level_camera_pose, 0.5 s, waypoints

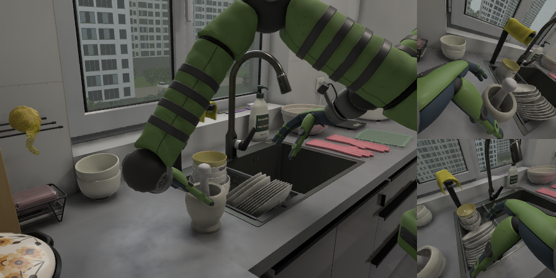R 209 290 879, -63 77 -4, -7 0 100, 118, tips 15 -27 141, 23 110 144, 6 110 144. L -41 360 748, 58 66 48, 63 0 -78, 118, tips 15 28 141, 24 -110 144, 7 -110 144. Camera 474, 0 29 96, 100 0 0
R552573470437577496493500600118t500500500i500500500m500500500 L490590437558566548563500422118t500500500i500500500m500500500

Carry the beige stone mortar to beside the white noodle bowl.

Rt500501501 L498599444559566547562500422118i500501500
